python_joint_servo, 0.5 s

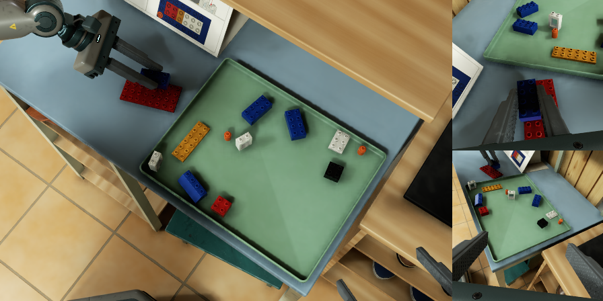R joints 27 66 5 119 -76 83 -20, 528 -354 244, 41 64 -65, 84 -54 0, 128. L joints 76 62 -87 100 -67 42 -44, 652 241 56, 29 -68 -68, -92 -39 0, 30. Torso joints 668. Camera 293 -239 1140, 27 22 -94, 59 -81 -2
right.servo_j([0.472, 1.145, 0.081, 2.070, -1.326, 1.445, -0.346])
right.gripper.move(0.128)
left.servo_j([1.318, 1.074, -1.521, 1.747, -1.178, 0.729, -0.769])
left.gripper.move(0.030)
torso.move(0.668)

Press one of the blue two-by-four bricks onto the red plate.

left.servo_j([1.276, 1.076, -1.502, 1.714, -1.127, 0.752, -0.875])
left.gripper.move(0.000)
